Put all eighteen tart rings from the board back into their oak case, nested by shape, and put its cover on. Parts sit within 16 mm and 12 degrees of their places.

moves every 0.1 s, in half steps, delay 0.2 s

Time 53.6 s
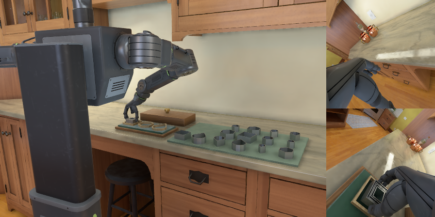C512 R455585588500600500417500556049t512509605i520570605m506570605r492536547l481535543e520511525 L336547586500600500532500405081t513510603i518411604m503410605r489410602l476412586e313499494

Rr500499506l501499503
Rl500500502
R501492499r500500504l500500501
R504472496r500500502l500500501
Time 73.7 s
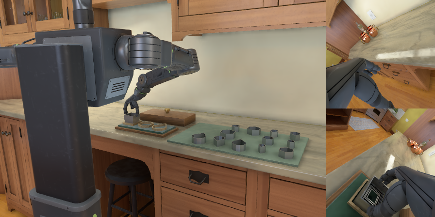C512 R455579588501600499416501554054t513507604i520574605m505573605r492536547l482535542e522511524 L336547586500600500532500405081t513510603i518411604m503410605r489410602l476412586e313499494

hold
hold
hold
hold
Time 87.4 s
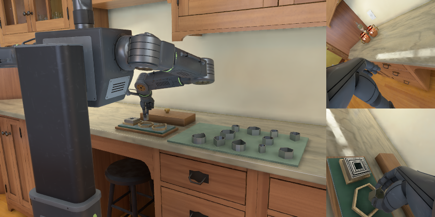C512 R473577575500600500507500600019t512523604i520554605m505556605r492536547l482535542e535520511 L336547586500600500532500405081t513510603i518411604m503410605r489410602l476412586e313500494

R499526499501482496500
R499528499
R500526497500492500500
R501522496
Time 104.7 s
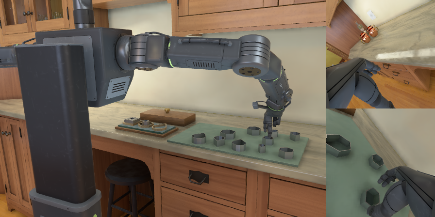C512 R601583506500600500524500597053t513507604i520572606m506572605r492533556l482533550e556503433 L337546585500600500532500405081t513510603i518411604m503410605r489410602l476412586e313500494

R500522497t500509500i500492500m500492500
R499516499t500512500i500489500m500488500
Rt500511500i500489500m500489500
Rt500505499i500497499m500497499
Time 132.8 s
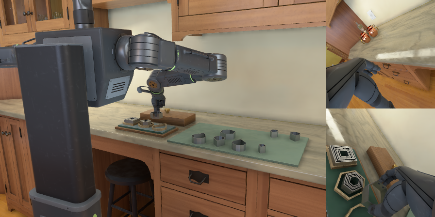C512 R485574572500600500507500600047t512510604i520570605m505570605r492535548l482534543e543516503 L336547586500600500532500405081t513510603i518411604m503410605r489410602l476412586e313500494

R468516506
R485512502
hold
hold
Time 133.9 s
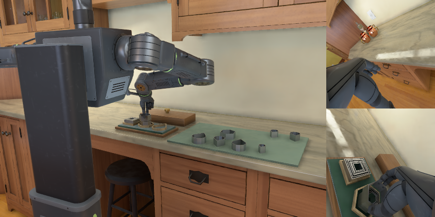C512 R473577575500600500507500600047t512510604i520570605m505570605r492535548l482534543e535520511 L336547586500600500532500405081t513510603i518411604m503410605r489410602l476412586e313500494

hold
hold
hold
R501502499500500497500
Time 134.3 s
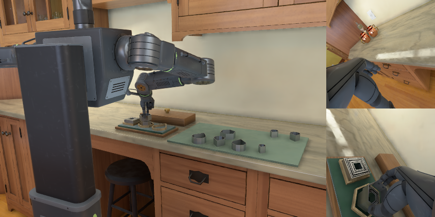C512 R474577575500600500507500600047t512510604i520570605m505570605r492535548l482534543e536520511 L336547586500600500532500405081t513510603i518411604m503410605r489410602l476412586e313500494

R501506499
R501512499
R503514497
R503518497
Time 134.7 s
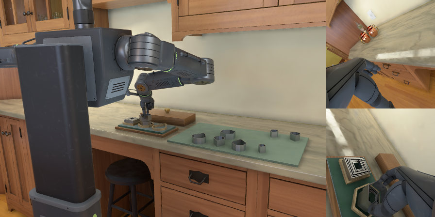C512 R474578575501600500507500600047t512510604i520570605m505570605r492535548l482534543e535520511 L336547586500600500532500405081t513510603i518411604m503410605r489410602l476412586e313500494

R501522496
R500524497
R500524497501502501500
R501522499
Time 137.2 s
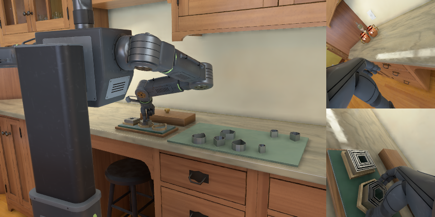C512 R474585575501600500508500600062t512502605i520577605m505577605r492534553l482532549e534524510 L336547586500600500532500405081t513510603i518411604m503410605r489410602l476412586e313500494

R561454469499498501500r500500502e554460460
R593468452499496501500e574462429
R615482443e581468406
R625494438500496500500e578472392
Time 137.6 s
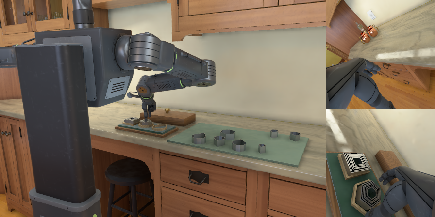C512 R476580574501600500508500600068t512499605i520580605m505579605r492534554l482532550e538520508 L336547586501600500532500405081t513510603i518411604m503410605r489410602l476412586e313499494

R626498437500496500500e572472384
R626500437500496500500e562468383
R626500437500496500500
R626500437
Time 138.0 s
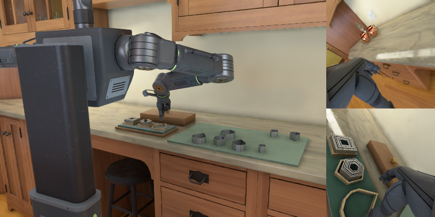C512 R496577564500600500505500600074t512496605i520582605m505582605r492534555l482532550e550515492 L337547585500600500532500405081t513510603i518411604m503410605r489410602l476412586e313499494

R629498437500496500500
R628500436
R628500436500496500500
R626500437499496499500
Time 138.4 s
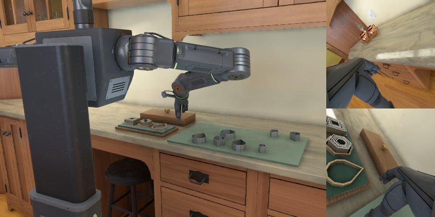C512 R514577556500600501503499600074t512496605i520582605m505582605r492534555l482532550e558511472 L336547586501600500532500405081t513510603i518411604m503410605r489410602l476412586e313500494

R628500438499496499500
R626504437500496500500e498474419
R625510438500496500500
R619514441
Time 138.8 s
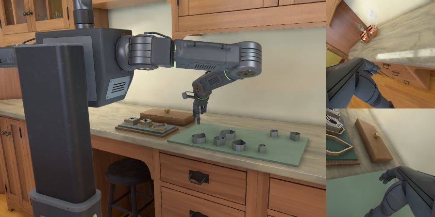C512 R535577546500600500501500600074t512496605i520582605m505582605r492534555l482532550e560506455 L337547585500600500532500405081t513510603i518411604m503410605r489410602l476412586e312500494

R610520446500498500500
R592520454
R569518466
R544512478
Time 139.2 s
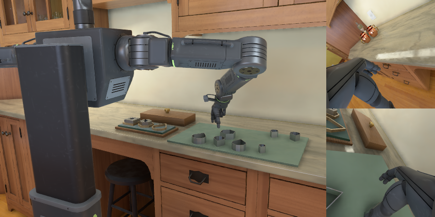C512 R557580535500600500499500600074t512496605i520582605m505582605r492534555l482532550e559504445 L337547585500600500532500405081t513510603i518411604m503410605r489410602l476412586e312500494

hold
hold
R503500497
hold
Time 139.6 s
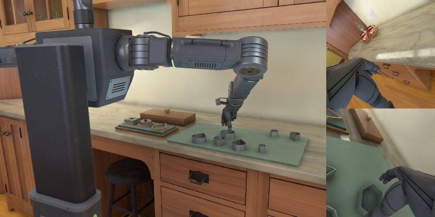C512 R566582530500600500498500600074t512496605i520582605m505582605r492534555l482532550e558504442 L337547585500600500532500405081t513510603i518411604m503410605r489410602l476412586e313500494

hold
R500510497
R500522494
R501530496
R500530497t500502500i500497500m500497500
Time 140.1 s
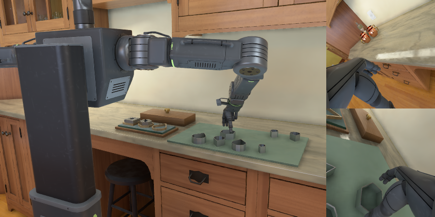C512 R566583530500600500498500600074t512496605i520582605m505582605r492534555l482532550e558504442 L337547585500600500532500405081t513510603i518411604m503410605r489410602l476412586e312500494

R500524497t500508500i500491500m500492500
R499516499t500512500i500488500m500488500
Rt500511500i500490500m500489500
Rt500504500i500501500m500495500
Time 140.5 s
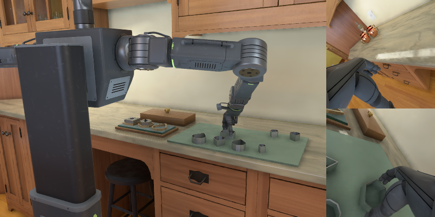C512 R567587530500600500498500600068t512498605i520579605m505579605r492534555l482532550e559505444 L337547585500600500532500405081t513510603i518411604m503410605r489410602l476412586e312500494

Rt501504500i500498500m500498500
Rt501514500i499493500m500494499r500500498l500501499
R500500497500498500500t502524498i499488499m500489498l501500498
Rt502525497i499487499m500488498r500500497
Rt502526497i499487499m500487498l501500498
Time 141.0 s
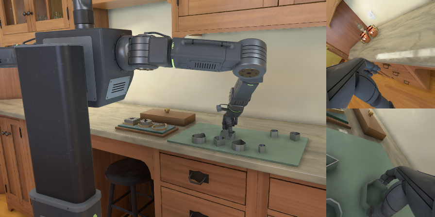C512 R566588530500600500498500600056t512505605i520573605m505573605r492534555l482533549e559506444 L337547585500600500532500405081t513510603i518411604m503410605r489410602l476412586e312500494

Rr500500498l500500498
Rr500500498l500500498
R499486499i499487499r500500498l500500498
R499462499
R485436508r500500498l500501498
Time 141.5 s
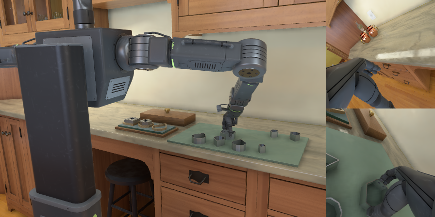C512 R566588530500600500497500600055t513505605i520572605m506573605r492534552l483533546e559506444 L337547585500600500532500405081t513510603i518411604m503410605r489410602l476412586e312500494

R458418519500502500500
R425422534
R396444548500504500500r500501498l500501499
R376470557500504500500e509496552
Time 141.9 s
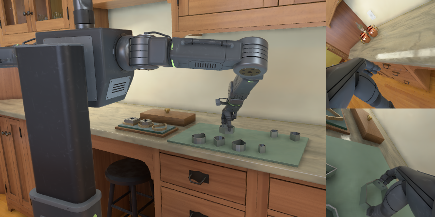C512 R564581531500600500498500600055t513505605i520572605m506572605r492534549l482533544e558504442 L337546585500600500532500405081t513510603i518411604m503410605r489410602l476412586e312500494

R367488562e509504576
R364496565501504501500e508508589
R362498563501504501500t501525497r499501499l500501499e503516600
R362498563501504501500e497518609
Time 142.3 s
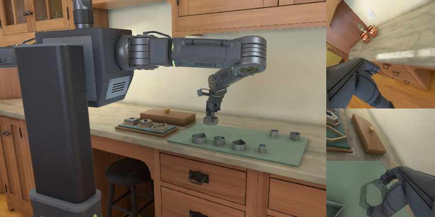C512 R547574540500600499500501600055t513505605i520572605m506572605r492535548l482534543e559503448 L337547585500600500532500405081t513510603i518411604m503410605r489410602l476412586e312499494

R361498562501504501500
R361498562501504501500
R361498562501504501500
R362496563503504500500e457526635
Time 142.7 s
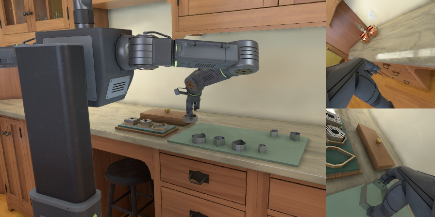C512 R524574551500600499502501600055t512505605i520572605m506572605r491535547l482535542e560506465 L337547586500600500532500405081t513510603i518411604m503410605r489410602l476412586e313499494

R364498562503504500500e446530632
R365498561501504499500e437524630
R365498561500504500500e424526626
R373500555e420524614
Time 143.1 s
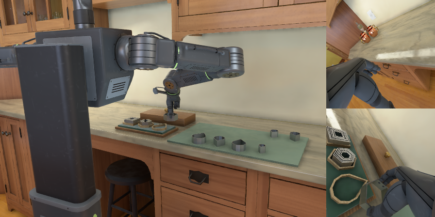C512 R502574561500600500504500600055t512505605i520572605m506572605r491536547l482535542e554511486 L337547586500600500532500405081t513510603i518411604m503410605r489410602l476412586e313500494

R390502548501504501500e424520594
R415508536e436518569
R443516523e454518544
R467518513e468518525
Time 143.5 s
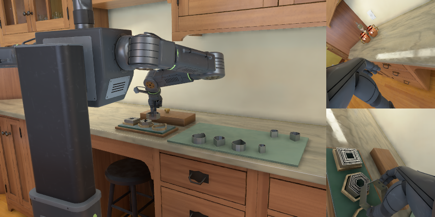C512 R482574571500600499506501600055t512505605i520572605m506572605r491536547l482535542e542515506 L336547586500600500532500405081t513510603i518411604m503410605r489410602l476412586e313500494

R485512505e482512513
Re492506506
hold
hold
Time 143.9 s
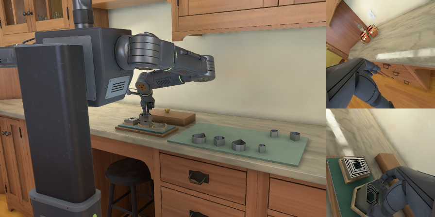C512 R474577575500600500507500600055t512505605i520572605m506572605r491536547l482535542e536517511 L336547586500600500532500405081t513510603i518411604m503410605r489410602l476412586e313499494

R501502499500502497500
R501508501
R501512501500502497500
R501514499
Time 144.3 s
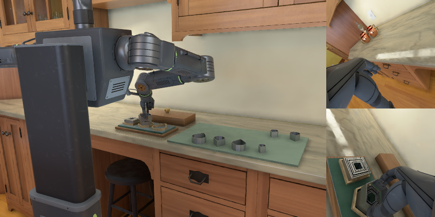C512 R474577575501600500507500600055t512505605i520572605m506572605r491536547l482535542e535517512 L336547586500600500532500405081t513510603i518411604m503410605r489410602l476412586e313500494

R501514496
R501516496
R500514497
R501510499
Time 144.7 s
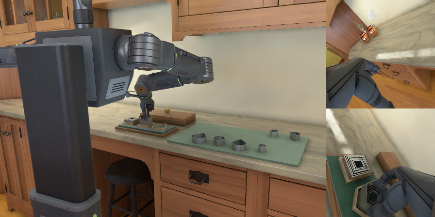C512 R474580575502600500508500600055t512505605i520572605m506572605r491536547l482535542e534519512 L336547586500600500532500405081t513510603i518411604m503410605r489410602l476412586e313500494

R501506499
hold
hold
hold
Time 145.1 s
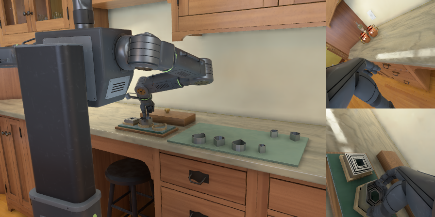C512 R474582576502600500508500600055t512505605i520572605m506572605r491536547l482535542e534520512 L336547586500600500532500405081t513510603i518411604m503410605r489410602l476412586e313500494

R501498496500502500500
R501500496
R501504496
R500508497
R500510497
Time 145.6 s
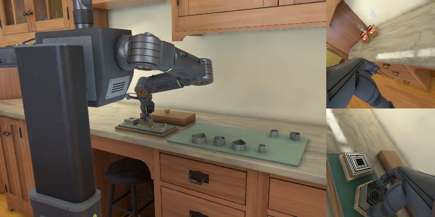C512 R474582575502600500509500600055t512505605i520572605m506572605r491536547l482535542e534520512 L336547586500600500532500405081t513510603i518411604m503410605r489410602l476412586e313500494

R501512499
R503512497
R503510497
hold
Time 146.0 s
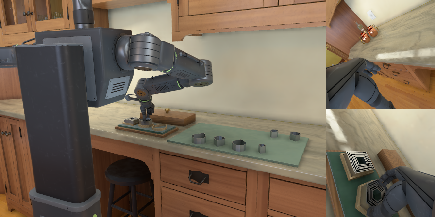C512 R474584575502600499509500600055t512505605i520572605m506572605r491536547l482535542e534521512 L336547586500600500532500405081t513510603i518411604m503410605r489410602l476412586e313500494

R500502497
hold
hold
hold
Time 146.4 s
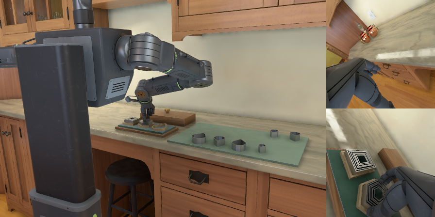C512 R474585575502600499509500600055t512505605i520572605m506572605r491536547l482535542e533522512 L336547586500600500532500405081t513510603i518411604m503410605r489410602l476412586e313500494

Rt500513499i500494500m499494499
R501500499t501500500i500500501m500499500
Rt500499500i500501500m500501500
Rt500499500i500502500m500502500
Rt500499500i500502499m500502500
Rt500498500i500503500m500503500
Rt500495500i500506500m500506500r500500502l500499503
Rm500505500r500499503
Rt500498500i500503500r500499506l501498505
Rr500499505l500499502
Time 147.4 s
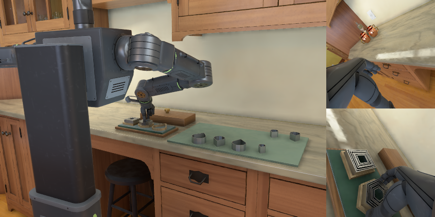C512 R474585575502600499509500600064t512501605i520577605m505577605r491535547l482535543e533522512 L336547586500600500532500405081t513510603i518411604m503410605r489410602l476412586e313500494

Rl501498503
R501496496
R503482494r500500502l501499502
R505460494501502501500
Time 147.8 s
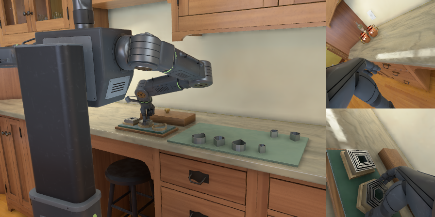C512 R474585575502600499509500600069t512498605i520580605m505580605r491534553l482533547e533522512 L336547586500600500532500405081t513510603i518411604m503410605r489410602l476412586e313500494

R525450479500510503500t500505500i500494500m500494500l500501502
R558456452500522503500t500511500i500489500m500489500r500500501e548468463
R589472430501534501500t500512500i500488500m500488500e563456447
R608484415500544500500t500511500i500494500m500493500e564440442
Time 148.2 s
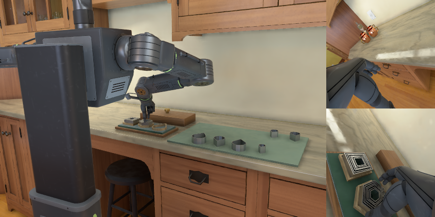C512 R475581575501600500510500599067t512499605i520579605m505579605r491534555l482532549e535520511 L336547586500600500532500405081t513510603i518411604m503410605r489410602l476412586e313500494

R615494408500548500500t501505500i500497500l500500499e561430440
R617498406499548501500t501500500i500498500m500498500l500500499e554424438
R618500405497548500500t500499500i500499500m500499500e555444423
R618500405499548499500t500510499i500495500m500494499r500500499e552468409
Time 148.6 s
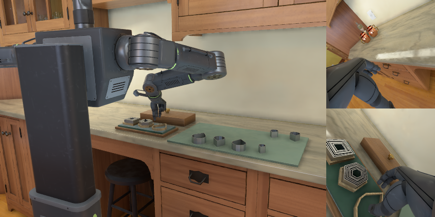C512 R488577565500600501528499596045t512511605i520568605m505568605r491534556l482533550e545512502 L337547586500600500532500405081t513510603i518411604m503410605r489410602l476412586e313499494

R618500405499550499500t500502500i500498500m500498500r500499500l500500501e550484396
R618500405499550499500t500506500i500496500m500497500r500500499l501500500e545492386
R618500405499550499500t500497500i500501500m500501500r500500501e538492382
R618502405499548499500i500501500m500501500e529494377
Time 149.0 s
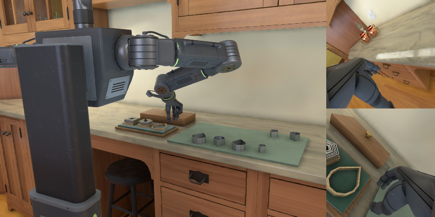C512 R509577548500600501555499584035t513517604i520565605m505564605r492534555l482533550e554505487 L336547586501600500532500405081t513510603i518411604m503410605r489410602l476412586e313499494

R619500406499548499500i500501500e521492375
R618502405499548499500e512492375
R618500405500550500500e502498371
R617500406500550500500
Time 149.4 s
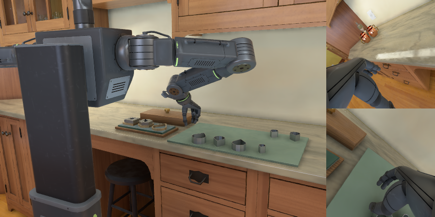C512 R528577533500600500575500566038t513514604i520565605m505565605r492534556l482533550e559504467 L337547586500600500532500405081t513510603i518411604m503410605r489410602l476412586e313499494

R618500405499550499500
R617500406499548499500
R617500406499548499500
R615500408500548500500
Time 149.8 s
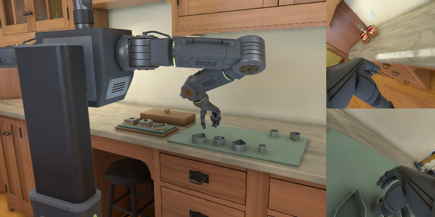C512 R547577518500600501590500543039t513514604i520565605m505565605r492534556l483533550e559503447 L337547585500600500532500405081t513510603i518411604m503410605r489410602l476412586e312500494

R615504408500548500500
R615508408499546499500
R610516411499542499500
R601520417500536497500
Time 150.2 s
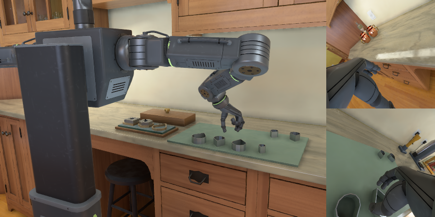C512 R565577503499600500599501517039t513514604i520565605m505565605r492534556l482533550e555503431 L337547585500600500532500405081t513510603i518411604m503410605r489410602l476412586e312500494

R585522432500528497500
R564520448500520497500
R541514467
R522508482500506500500
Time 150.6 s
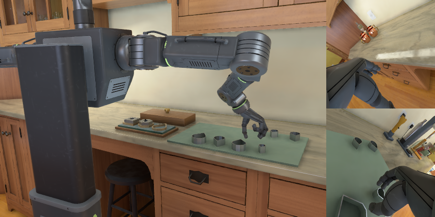C512 R582580490500600500600500496039t513514604i520565605m505565605r492534556l482533550e552502423 L337546585500600500532500405081t513510603i518411604m503410605r489410602l476412586e312500494

hold
hold
hold
hold
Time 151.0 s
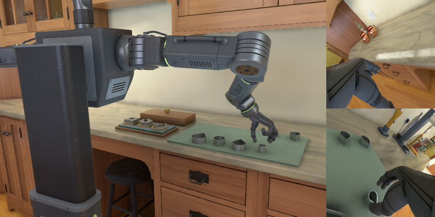C512 R587582486500600500600500491039t513514604i520565605m505565605r492534556l483533550e551502422 L337546585500600500532500405081t513510603i518411604m503410605r489410602l476412586e312500494

hold
hold
R497500500
R496500502
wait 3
R500510497
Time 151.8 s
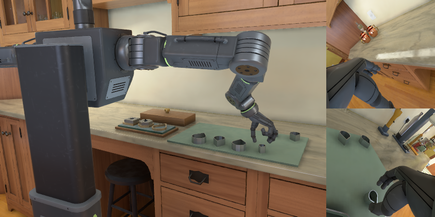C512 R587583486500600500600500491039t513514604i520565605m505565605r492534556l483533550e551502422 L337547585500600500532500405081t513510603i518411604m503410605r489410602l476412586e312500494

R503520494
R503528494
R503528497t500503500i500497500m500498500
R500522500t500508500i500492500m500492500
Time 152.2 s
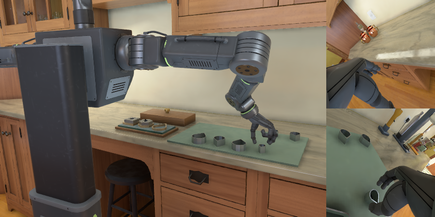C512 R587584485500600500600500490039t513514604i520565605m505565605r492534556l483533550e552502423 L337547585500600500532500405081t513510603i518411604m503410605r489410602l476412586e312500494

R500514500t500512500i500488500m500488500
R499508499t500509500i500492500m500491500
Rt500506499i500497499m500498499r500500499
Rt501514496i499494498m500496498r500500497l500500498
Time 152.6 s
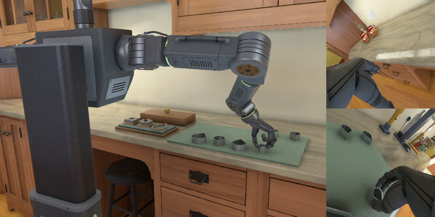C512 R588588485500600500600500491022t513522604i520556606m505556605r492534556l483533550e553502425 L337547585500600500532500405081t513510603i518411604m503410605r489410602l476412586e312500494

Rt502521492i498489496m499492496
Rt502521492i498488496
Ri498486496m500490496r500500498l501500498
R500486500r500500498
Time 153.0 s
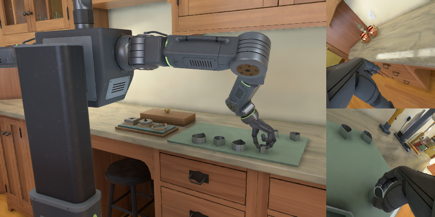C512 R587588485500600500600500491018t513525604i520556605m505555604r492534554l482533548e553502425 L337547585500600500532500405081t513510603i518411604m503410605r489410602l476412586e312500494

R500462500r500500498l501500498
R490436507500492500500t502513496i498490497m500494498r500500498l500500498e482496467
R470418521500474500500r500500498e476498456
R448424539500452500500t502515495m499493498r500500498l500500498e477500460
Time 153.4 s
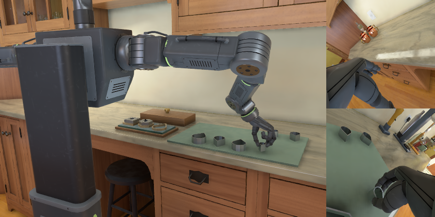C512 R588586485500600500600500491018t512525604i520556605m505555604r492533552l483533546e552502424 L337547585500600500532500405081t513510603i518411604m503410605r489410602l476412586e312500494

R428448551500434500500t503518494i498489496m499492497r500500498l500501498e482500470
R419474561500424500500t503520493i498488496m500491497r500501498
R415490566500420500500t503521493i498487496
R412498569500416500500l500501499
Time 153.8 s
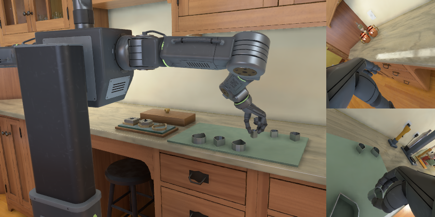C512 R579574491500600500599500517018t513524604i520556605m505554604r492533549l482534544e549502418 L337546585500600500532500405081t513510603i518411604m503410605r489410602l476412586e312499494

R409500569500416500500r500501499
R409500569501414501500
R409500566501416501500
R409500566501416501500
